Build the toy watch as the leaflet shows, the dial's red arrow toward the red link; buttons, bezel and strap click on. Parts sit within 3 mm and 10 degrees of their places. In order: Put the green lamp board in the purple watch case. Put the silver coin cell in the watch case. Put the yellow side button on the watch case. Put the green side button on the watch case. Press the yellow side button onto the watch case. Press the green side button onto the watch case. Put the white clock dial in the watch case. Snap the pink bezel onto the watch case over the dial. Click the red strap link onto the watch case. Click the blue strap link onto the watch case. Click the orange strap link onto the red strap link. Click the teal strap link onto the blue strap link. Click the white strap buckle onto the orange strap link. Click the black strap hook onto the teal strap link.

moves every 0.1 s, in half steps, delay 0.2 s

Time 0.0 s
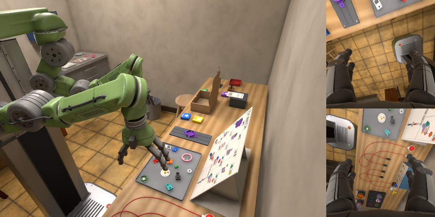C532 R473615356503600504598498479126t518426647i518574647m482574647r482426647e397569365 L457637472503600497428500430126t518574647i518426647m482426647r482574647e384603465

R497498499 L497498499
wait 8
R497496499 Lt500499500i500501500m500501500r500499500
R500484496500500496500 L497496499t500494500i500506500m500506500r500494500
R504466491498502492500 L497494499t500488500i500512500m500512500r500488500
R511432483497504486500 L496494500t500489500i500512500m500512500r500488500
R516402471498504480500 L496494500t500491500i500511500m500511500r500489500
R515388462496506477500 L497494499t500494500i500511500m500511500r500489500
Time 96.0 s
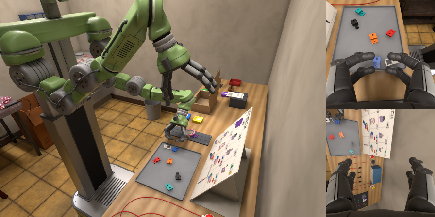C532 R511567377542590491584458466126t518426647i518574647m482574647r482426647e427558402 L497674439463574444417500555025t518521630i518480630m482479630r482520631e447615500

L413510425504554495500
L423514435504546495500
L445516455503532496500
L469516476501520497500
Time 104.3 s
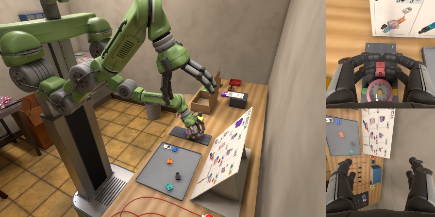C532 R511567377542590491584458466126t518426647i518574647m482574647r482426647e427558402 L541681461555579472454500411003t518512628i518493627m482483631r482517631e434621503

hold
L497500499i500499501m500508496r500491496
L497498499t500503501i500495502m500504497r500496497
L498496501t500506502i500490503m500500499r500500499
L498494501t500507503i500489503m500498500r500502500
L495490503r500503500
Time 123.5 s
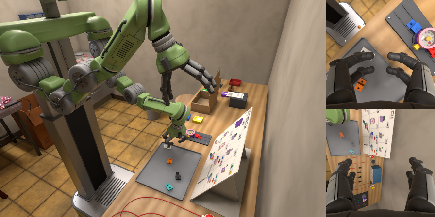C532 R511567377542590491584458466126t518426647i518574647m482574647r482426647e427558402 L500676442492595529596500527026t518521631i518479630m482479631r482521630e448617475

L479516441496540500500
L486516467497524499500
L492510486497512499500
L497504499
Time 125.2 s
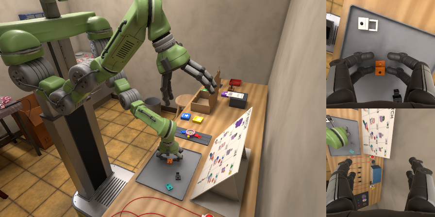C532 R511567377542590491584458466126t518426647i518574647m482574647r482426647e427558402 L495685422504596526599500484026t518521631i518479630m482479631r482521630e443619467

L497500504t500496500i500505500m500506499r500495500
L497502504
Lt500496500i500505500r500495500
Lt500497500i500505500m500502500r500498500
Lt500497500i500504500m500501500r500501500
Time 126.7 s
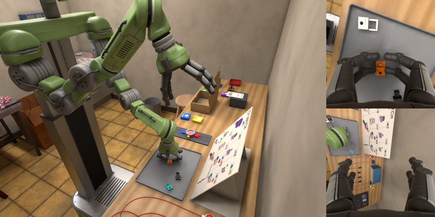C532 R511567377542590491584458466126t518426647i518574647m482574647r482426647e427558402 L495685422504597526599500484006t518513629i518491628m482483630r482517631e443619467

L499480503
L500470504500494500500
L501462506500486500500
L505466513500468500500
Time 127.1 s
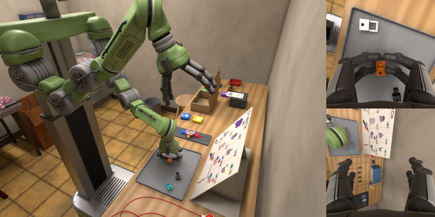C532 R511567377542590491584458466126t518426647i518574647m482574647r482426647e427558402 L495682422504597526599500484002t518512628i518493627m482483631r482517631e443619467

L512476521500448500500
L515486524500436500500
L515492524500430500500
L516496521500428500500
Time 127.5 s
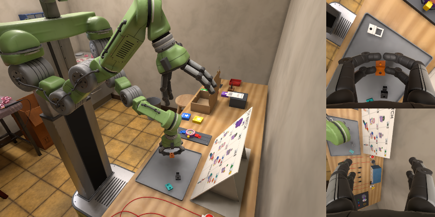C532 R511567377542590491584458466126t518426647i518574647m482574647r482426647e427558402 L496676425497597526599500514002t518512628i518493627m482483631r482517631e446615467

L516498521500430500500
L515498519500430500500
L517498518500430500500
L519498517500430500500e528488517
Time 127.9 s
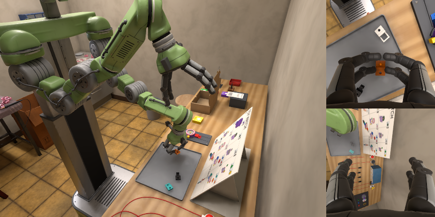C532 R511567377542590491584458466126t518426647i518574647m482574647r482426647e427558402 L500676430484597521578500562002t518512628i518493627m482483631r482517631e452609469

L520498516500428500500e524494519
L521498518500428500500e521494521
L523498517499430498500
L522498515499430498500
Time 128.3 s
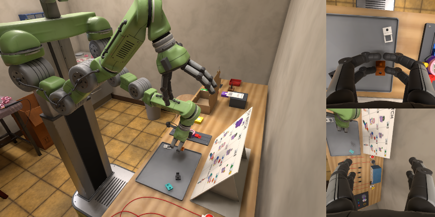C532 R511567377542590491584458466126t518426647i518574647m482574647r482426647e427558402 L504676433475596510535500594002t518512628i518493627m482483631r482517631e457607473

L524498514500430500500
L525498516500430500500
L527498515500430500500
L528498514500430500500
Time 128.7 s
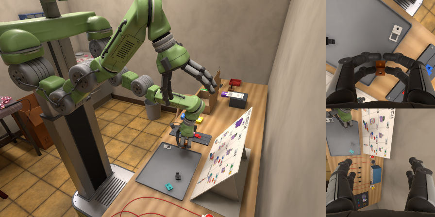C532 R511567377542590491584458466126t518426647i518574647m482574647r482426647e427558402 L510676435474597496482500598002t518512628i518493627m482483631r482517631e460606478

L529498516499430498500
L530498518499430498500
L533498518500430500500
L533498518500430500500
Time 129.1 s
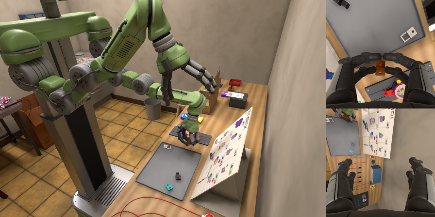C532 R511567377542590491584458466126t518426647i518574647m482574647r482426647e427558402 L517676438480597483435500576002t518512628i518493627m482483631r482517631e461606483

L533500518500430500500
L534498520501430497500
L533498523501428497500
L534498525500428500500
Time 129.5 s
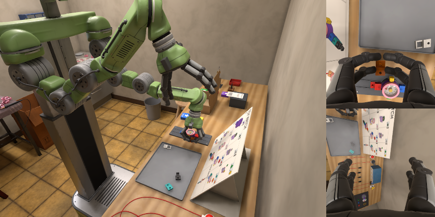C532 R511567377542590491584458466126t518426647i518574647m482574647r482426647e427558402 L525676442491596475405499532002t518512628i518493627m482483631r482517631e460606488

L534498525500430500500e499506510
L535498526502430499500e498508508
L535498526501430497500
L533496527499430498500
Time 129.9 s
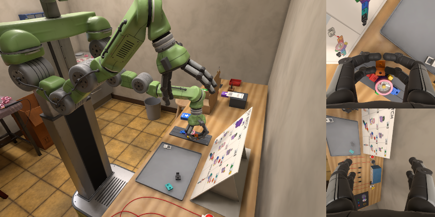C532 R511567377542590491584458466126t518426647i518574647m482574647r482426647e427558402 L534676447505597475402499478002t518512628i518493627m482483631r482517631e459607491

L533498530500430500500
L531498531502432499500
L530498529502434499500
L522506522500448500500
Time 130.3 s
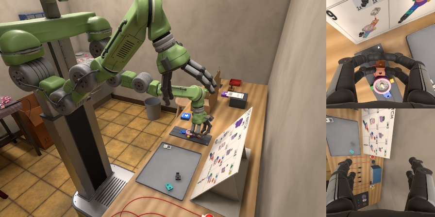C532 R511567377542590491584458466126t518426647i518574647m482574647r482426647e427558402 L542676454517597481427499432002t518512628i518493627m482483631r482517631e459607492

L513518516499466498500
L503524510501484497500
L499520503
L497512499
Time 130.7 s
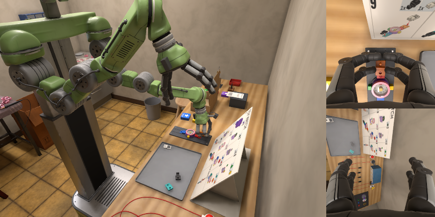C532 R511567377542590491584458466126t518426647i518574647m482574647r482426647e427558402 L547679458522597487453499412002t518512628i518493627m482483631r482517631e460607492

L496504500500500500500
hold
hold
hold
hold
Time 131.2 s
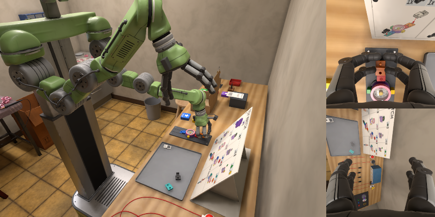C532 R511567377542590491584458466126t518426647i518574647m482574647r482426647e427558402 L547681458523597488454500411002t518512628i518493627m482483631r482517631e460608492

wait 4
L496500497
L494502497
L495504498
L496506500
L496506502
L496506502
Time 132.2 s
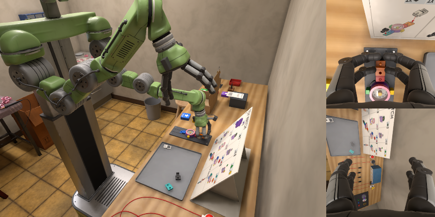C532 R511567377542590491584458466126t518426647i518574647m482574647r482426647e427558402 L546682458523597488454500411002t518512628i518493627m482483631r482517631e460608492

L496504502
L498502501
hold
hold
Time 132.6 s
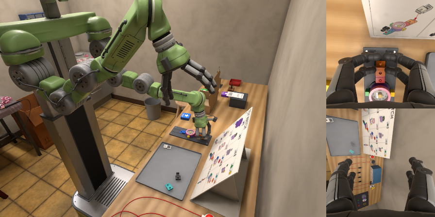C532 R511567377542590491584458466126t518426647i518574647m482574647r482426647e427558402 L546683458523597488454500411002t518512628i518493627m482483631r482517631e460609492

hold
L497496499t500502500i500497501m500506497r500494497
Lt500505502i500492503m500502499r500498499
L496496500t500507503i500488504m500498500r500502500
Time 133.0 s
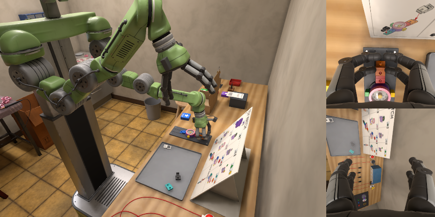C532 R511567377542590491584458466126t518426647i518574647m482574647r482426647e427558402 L546684458523597488454500411002t518512628i518493627m482483631r482517631e460609492

L495492503t500505502
L493490504
L493492504
hold
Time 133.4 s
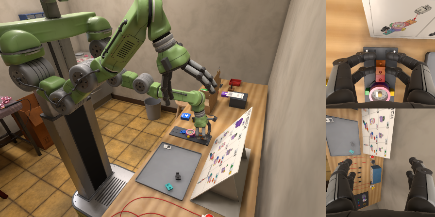C532 R511567377542590491584458466126t518426647i518574647m482574647r482426647e427558402 L546682458523597488454500411020t518518631i518482630m482482631r482518631e460609492

hold
hold
L492498502t500494500i500505500m500505500r500495500
L489498504
L490500503t500494500i500505500m500505500r500495500
